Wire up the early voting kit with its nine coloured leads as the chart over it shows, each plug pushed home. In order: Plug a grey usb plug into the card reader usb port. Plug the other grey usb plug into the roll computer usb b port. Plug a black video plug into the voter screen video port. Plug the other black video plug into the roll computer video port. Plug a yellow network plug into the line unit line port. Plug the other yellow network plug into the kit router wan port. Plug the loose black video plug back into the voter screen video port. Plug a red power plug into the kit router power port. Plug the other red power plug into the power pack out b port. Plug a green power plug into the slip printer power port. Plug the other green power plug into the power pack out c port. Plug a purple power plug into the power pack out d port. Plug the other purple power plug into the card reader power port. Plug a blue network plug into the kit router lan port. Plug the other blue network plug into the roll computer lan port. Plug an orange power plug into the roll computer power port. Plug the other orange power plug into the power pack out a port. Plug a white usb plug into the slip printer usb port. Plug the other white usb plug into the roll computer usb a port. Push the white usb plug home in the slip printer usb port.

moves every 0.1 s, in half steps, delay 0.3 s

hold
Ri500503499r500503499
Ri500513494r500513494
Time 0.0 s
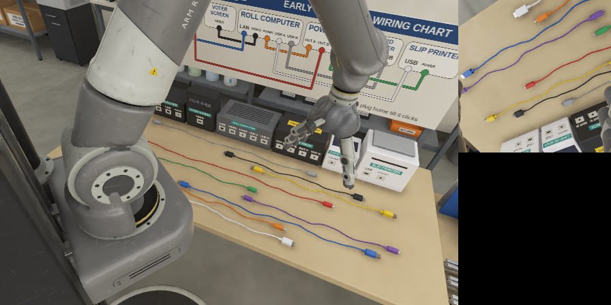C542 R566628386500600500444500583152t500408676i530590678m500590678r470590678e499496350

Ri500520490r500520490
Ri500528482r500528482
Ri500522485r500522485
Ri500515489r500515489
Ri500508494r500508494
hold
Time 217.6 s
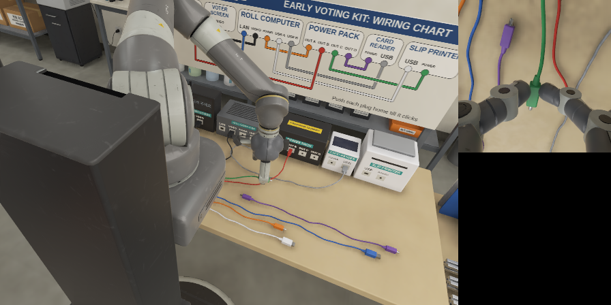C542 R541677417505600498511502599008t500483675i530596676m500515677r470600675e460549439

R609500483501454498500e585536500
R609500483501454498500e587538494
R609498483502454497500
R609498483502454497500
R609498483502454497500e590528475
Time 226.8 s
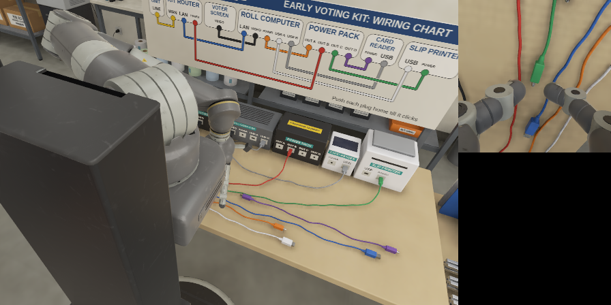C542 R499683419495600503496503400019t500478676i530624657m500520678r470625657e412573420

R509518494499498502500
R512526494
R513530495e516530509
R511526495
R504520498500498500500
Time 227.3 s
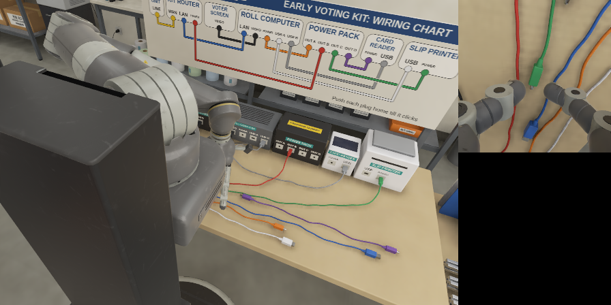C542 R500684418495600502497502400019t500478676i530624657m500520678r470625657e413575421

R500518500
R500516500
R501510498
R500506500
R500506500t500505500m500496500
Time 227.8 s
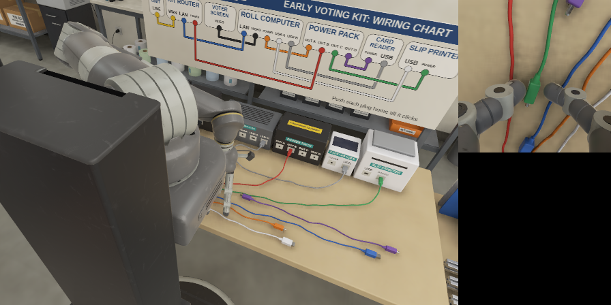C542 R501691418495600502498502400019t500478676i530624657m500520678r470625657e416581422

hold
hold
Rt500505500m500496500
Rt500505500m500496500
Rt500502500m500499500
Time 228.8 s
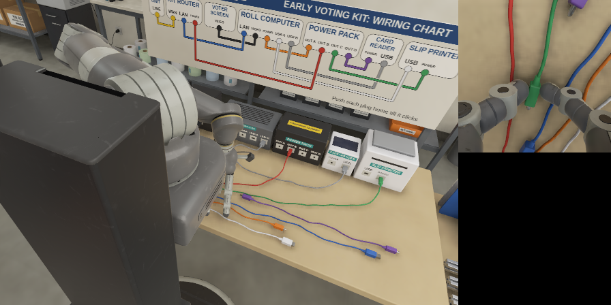C542 R502692418495600503498503400011t500482676i530623658m500515678r470625657e416582422

Ri500492506r500492506
Ri500492505r500492506
Ri500492505r500492505
Ri500492505r500492505
R499502497i500492505
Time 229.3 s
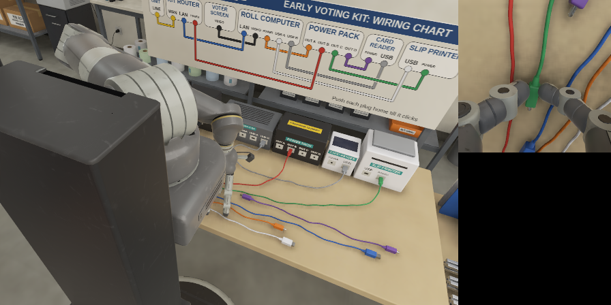C542 R502692418495600503498503400008t500483675i530613666m500514677r470614666e416582422

R499498497i500492505r500494503
R501490498i500493504r500495503
R503476499r500495503
R511460502r500495502
R525448505r500498501e514478512
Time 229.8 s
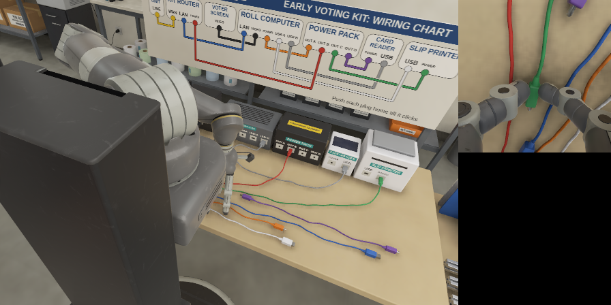C542 R501692418495600502498502400008t500483675i530601673m500514677r470604672e416581422

R543444508500504500500e531480522
R555448511500512500500r500497501e549476531
R561464513501526503500r500498501e563478539
R564482513501542503500
R566494514500552500500r500498500
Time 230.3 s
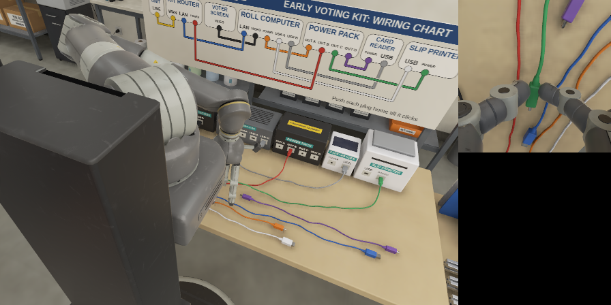C542 R507681419495600502497502400008t500483675i530597676m500514677r470599675e419576425

R566498514500556500500
R564498513502558501500e569484526
R567500512501558498500
R566500514501556498500
R564498513503556499500
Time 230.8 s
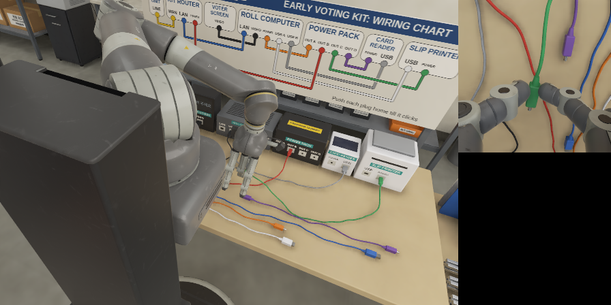C542 R527675423495600505452502412008t500483675i530597676m500514677r470594676e443568437

R564498513500558500500e561488510
R564500513500558500500
R563500514501558498500
R564498513501558498500
R566498514501556498500e552492502
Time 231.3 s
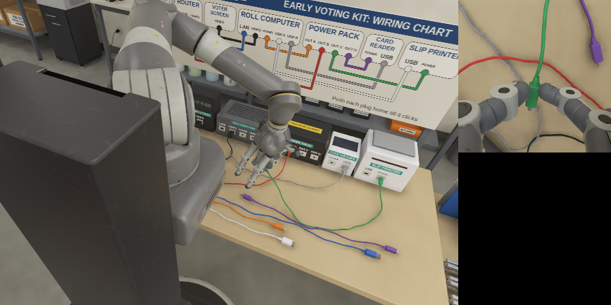C542 R545675427498600508413502452008t500483675i530597676m500514677r470594676e461564441

R565498516501556498500e553496500
R562502516501554498500e549500500
R557510520501548498500e540504498
R547520530501534498500e530516499
R535532544501516498500
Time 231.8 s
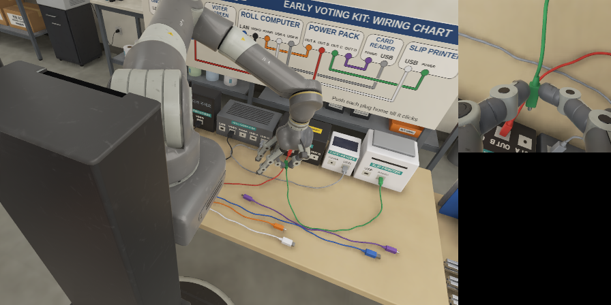C542 R562675430503600509400503500008t500483675i530597676m500514677r470594676e473561441

R526536550
R521532546
R517520539501500498500
R511510527
R506502516
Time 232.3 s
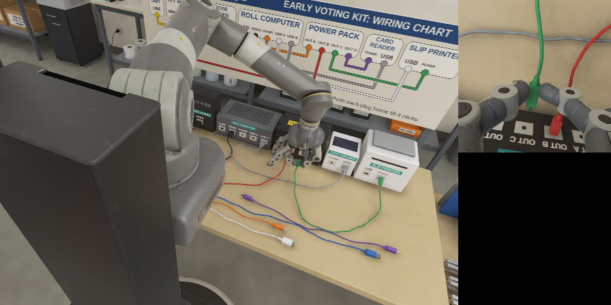C542 R574682440505600508404503527008t500483675i530597676m500514677r470594676e483566441

hold
hold
hold
R501500503
R502500504
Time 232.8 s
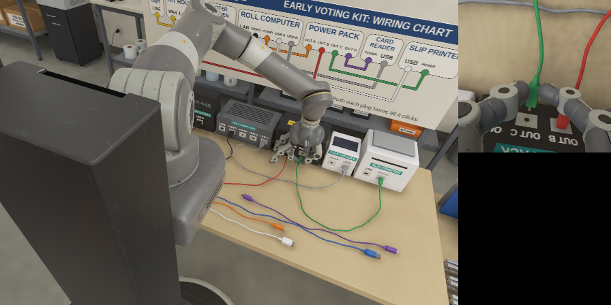C542 R577685447506599508404504527008t500483675i530597676m500514677r470594676e486569441

R504500508
R506500512500502500500
R506500512
R505500511
R505500511
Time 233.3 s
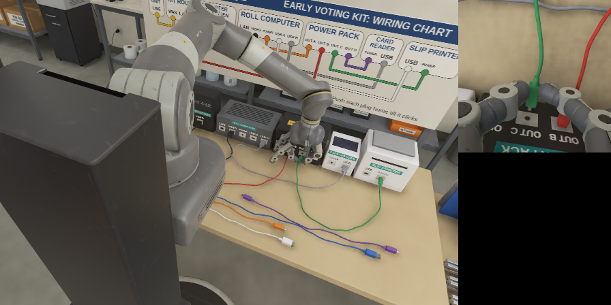C542 R577685448506599508404504527008t500483675i530597676m500514677r470594676e486569441

R503500509
R503500507
R503498507
hold
hold
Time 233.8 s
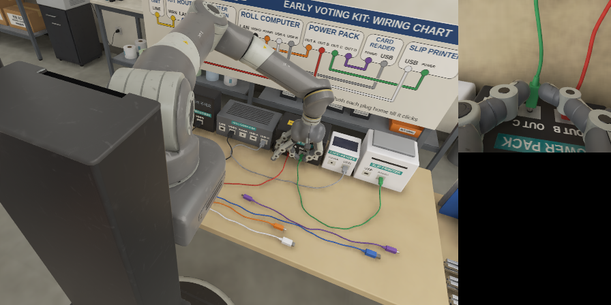C542 R578685451506599508404504528008t500483675i530597676m500514677r470594676e487570440

hold
R501500506t500515494i500500499m500477489r500502499
R502502508t500520491m500470484r500502500
R504502512500498500500i500499500r500501500
R505500513500496500500t500520491i500499501m500469484
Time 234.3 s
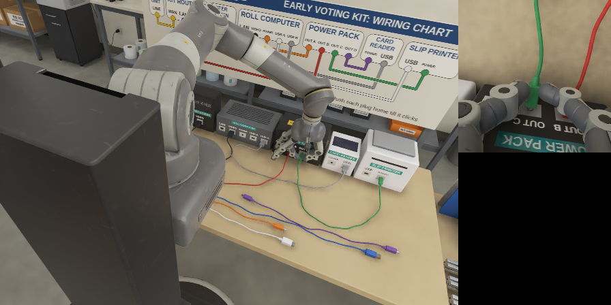C542 R579685451506599508404504528008t500483675i530597676m500514677r470594676e487570440

R506500516501496498500i500498501
R505502521503496499500r500499501
R507502522e501510498
R505502518e500510500
Re500504500
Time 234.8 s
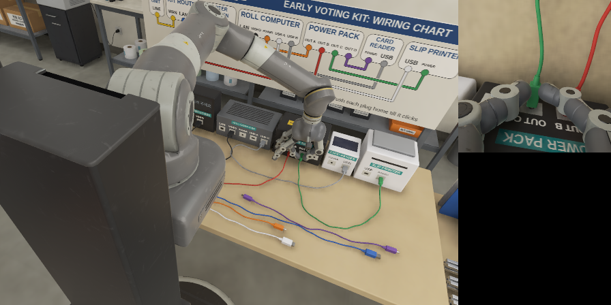C542 R579685453506600508403504525007t500484675i530595676m500514677r470596676e488570440

R505502518
hold
hold
R502502508500500500500
R501500503t500515493m500476489r500499500
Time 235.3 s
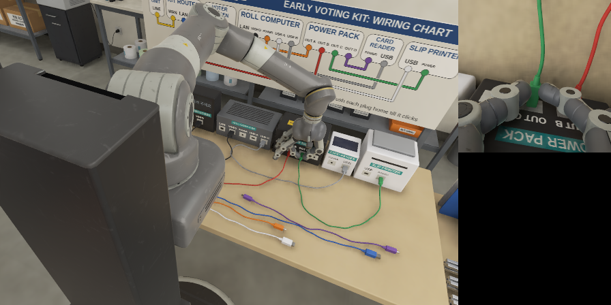C542 R580685453506600508403504524007t500484675i530594676m500514677r470596676e488571440

R502500501t500505498m500491497
Rt500499500m500501500r500501500
Rt500498500m500502500
R501502503t500497500m500503500r500501500
hold
Rt500498500
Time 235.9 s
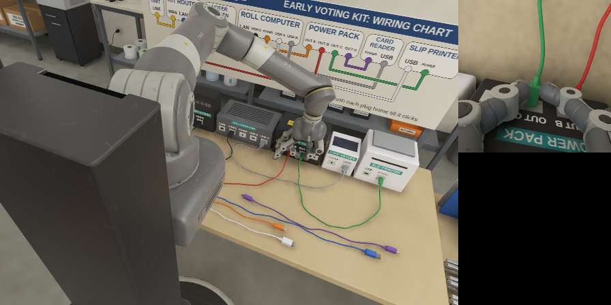C542 R580684453506600508403504524010t500483675i530594676m500516677r470596676e488571440

Rr500499500
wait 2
R498492496
R496482492
R491470482t500499500i500507497r500507497
R485462473500494500500t500498500i500517491m500501500r500517491
R472468463499478502500i500517491m500502500r500517490
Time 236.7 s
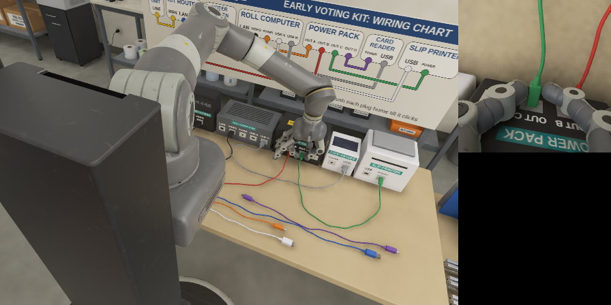C542 R580684453506599508403503524015t500480675i530594676m500518677r470596676e488570440

R456480455499462502500i500516490r500514491
R446492455497446501500t500499501i500514489r500510493e456494504
R441500455497438501500i500512491m500501501r500510492e453508504
R440504454497434501500i500509493e454510503
R440504454497434501500e456512501
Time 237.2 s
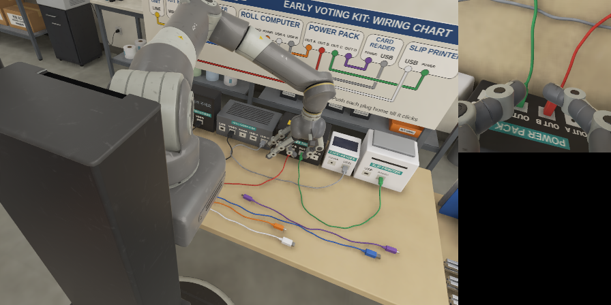C542 R573676444504600509400503508018t500478675i530612667m500520677r470613667e482563441

R439502455499434502500r500505496e458514500
R439502455499434502500r500505496e457516499
R440504454497434501500i500501499r500504496e451522498
R440504454497434501500e447524495
R439502455498434499500r500502498e442526492
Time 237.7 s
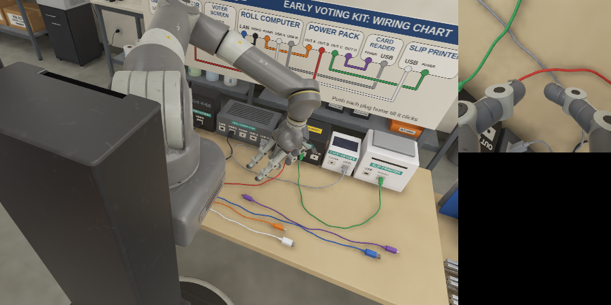C542 R554676430499600508419503442020t500478676i530624658m500521678r470622660e466567441

R439504455498438499500i500502498r500505496e445528489
R435510453499448502500e440528488
R436518451499462502500r500503497
R446522458500480500500
R460518470499494502500
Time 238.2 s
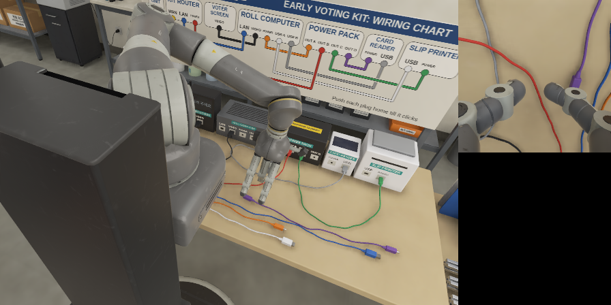C542 R539677418496600505463503407020t500478676i530623658m500521678r470622660e452573439

R480510484499498502500
hold
hold
hold
hold
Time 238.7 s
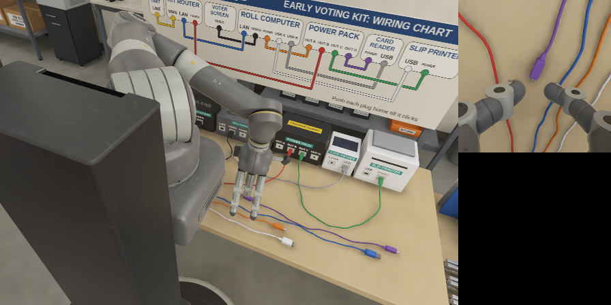C542 R526682408495600503482502402020t500478676i530623659m500521678r470625657e442577436

R504510498500506500500
R508520496500510500500
R513528492500514500500
R514534490500516500500
R509530494498510499500
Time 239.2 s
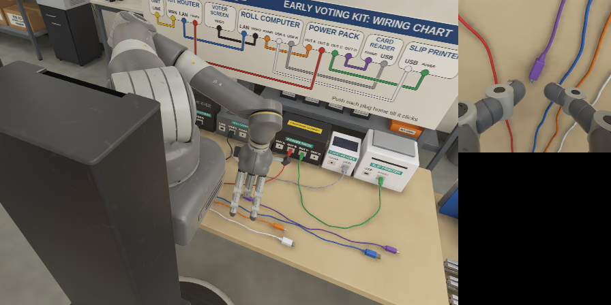C542 R526682408495600503480502402020t500478676i530623659m500521678r470625657e443578437

R504522498498504499500
R501516498e497516498
R501516498
R500514500
R500508500
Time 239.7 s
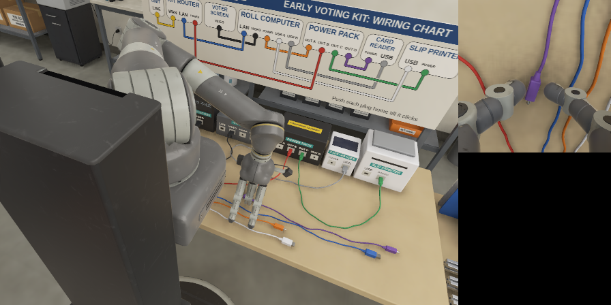C542 R529690407496600503470502405020t500478676i530623659m500521678r470625657e448581438

Rt500505500i500502498m500495500
hold
Rt500506500
Rt500506500m500495500
Rt500506500m500495500
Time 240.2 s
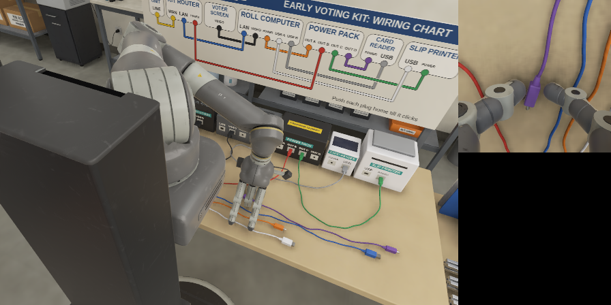C542 R529692407496600503470502405019t500478676i530623659m500520678r470625657e448583437

Rt500503499m500497499
Rt500506497i500500499m500491496r500495504
Rt500511495i500496503m500485493r500493506
Rt500512495i500493506m500483493r500493506
Ri500493505r500492506
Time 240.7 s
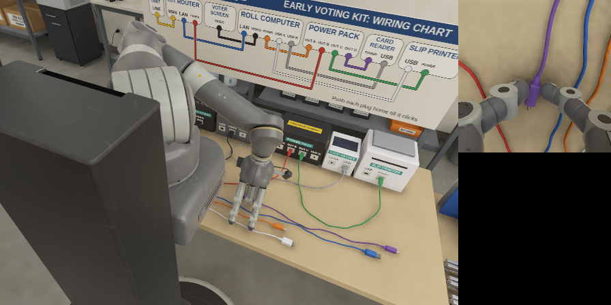C542 R529692407496600504470503405011t500482677i530622659m500516679r470625657e448583437

Ri500495504r500492506
Ri500496503r500492506
Ri500494504r500492505
R498504496i500497502r500492505
R498500496r500492505
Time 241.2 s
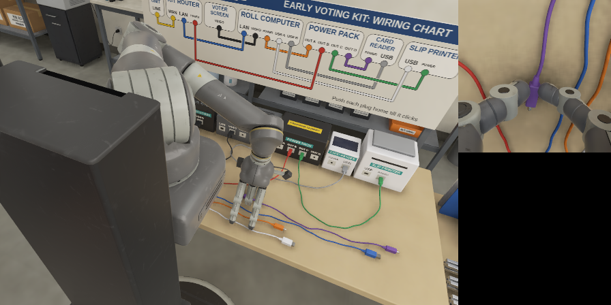C542 R529692407496600504470503405008t500483675i530612668m500514677r470615665e448583437

R498490499i500499501r500492505
R502478501i500498501r500492504
R511464505
R523450509
R539444515500504500500i500498501r500496501e526470508
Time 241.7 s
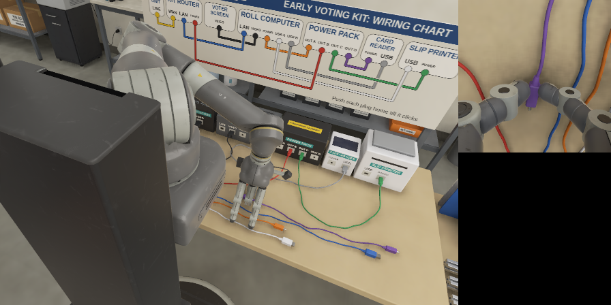C542 R529691407496600503470502405008t500483675i530608670m500514677r470603672e448583437

R551446518499510502500e536474511
R553460522499522502500i500497502r500498501
R556480521499540502500
R556492521498550503500
R556498521499554504500e566480507
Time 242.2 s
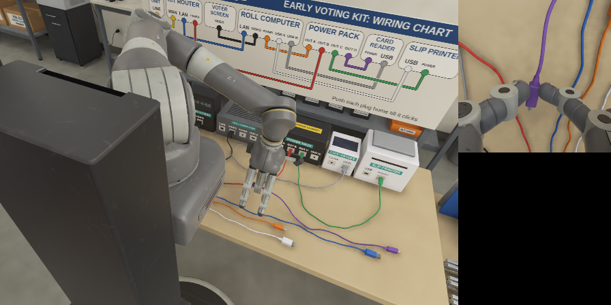C542 R539677410496600503464501407008t500483675i530604672m500514677r470594676e456574440

R557500523499556504500i500501499
R556500521498556503500
R554500520501556503500
R554498520501558503500i500498501e559482495
R556498521501558503500e555486494
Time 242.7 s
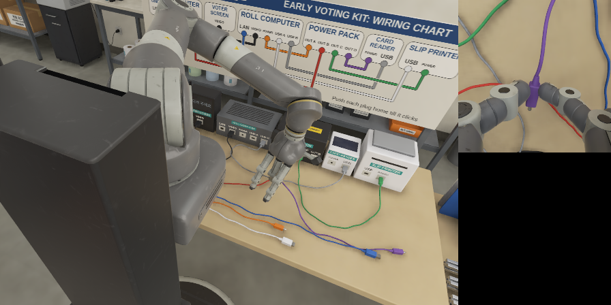C542 R554675417493600504424498435008t500483675i530602674m500514677r470595676e474567441

R555498523501556503500e557486491
R554498520502556504500e553486490
R554498520502556504500
R553500525503552502500
R548510529503546502500
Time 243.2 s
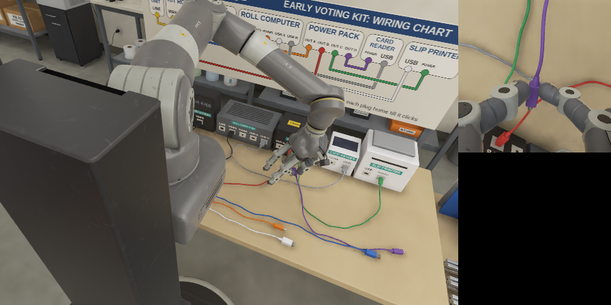C542 R570675423493599508401494486008t500483675i530601674m500514677r470595676e491562440

R539520534502532501500
R531534543501514498500
R526538547501504498500
R520530548e514534497
R515518537
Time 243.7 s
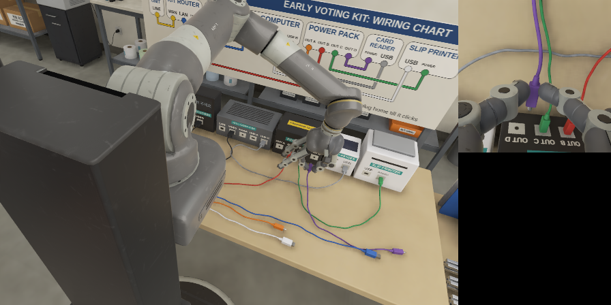C542 R583678431494599513404491526008t500483675i530601674m500514677r470595676e502563437

R511508527
R507502515
R504500505
R501500503
hold
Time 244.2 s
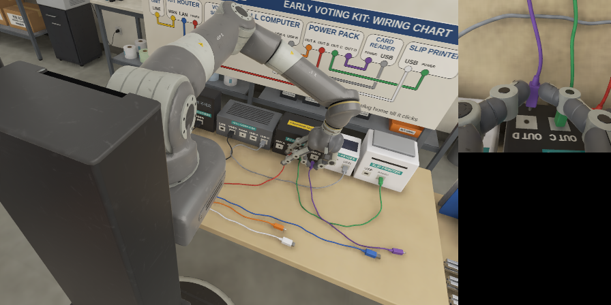C542 R587684441495599513404491527008t500483675i530601674m500514677r470595676e504568436

hold
hold
R502500501
R502500504
R504500508
R506500512499502502500
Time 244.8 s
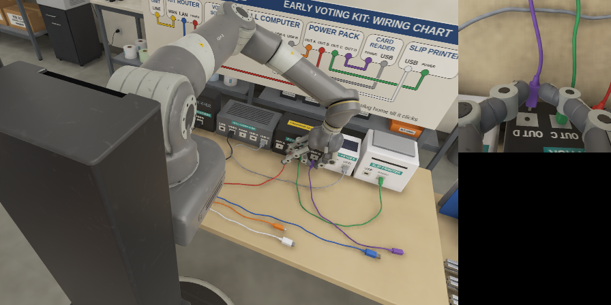C542 R588685442495599513404492527008t500483675i530601674m500514677r470595676e504569436

R506500512
R505500511
R503500509
R503500509
R503500507
